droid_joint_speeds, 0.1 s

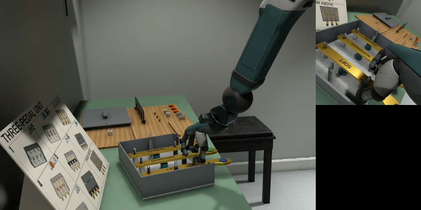R joints -32 45 109 -14 26, 541 336 838, -6 27 -96, 98 20 0, 21, tips 17 22 106, 17 72 107, 6 43 74. Torso joints 640. Base. Camera -330 666 1261, 93 -26 -27, -28 -96 -4

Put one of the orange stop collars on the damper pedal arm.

[-0.04, -0.08, -0.06, 0.20, -0.69, 0.78, 0.000, 0.000, 0.000, 0.000, 0.000, 0.000, 0.000, 0.000, 0.000, 0.000, 0.000, 0.000, 0.00]
